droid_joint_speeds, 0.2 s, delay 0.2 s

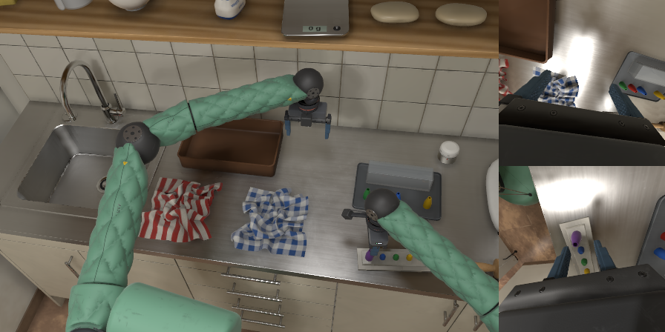R joints 52 69 -48 129 83 -103 -42, 581 -365 88, 0 0 -100, 99 12 0, 45. L joints 102 9 -95 72 -78 90 -118, 875 -136 219, 0 0 -100, 0 -100 0, 110. Torso joints 676. Base. Camera -120 -258 1351, 58 19 -79, 20 -98 -10

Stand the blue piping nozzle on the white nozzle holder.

[0.12, -0.20, -0.05, -0.51, -0.15, -0.03, -0.21, 0.57, 0.00, 0.01, 0.00, 0.01, 0.00, 0.00, 0.01, 0.00, 0.001, 0.000, 0.000, 0.00]
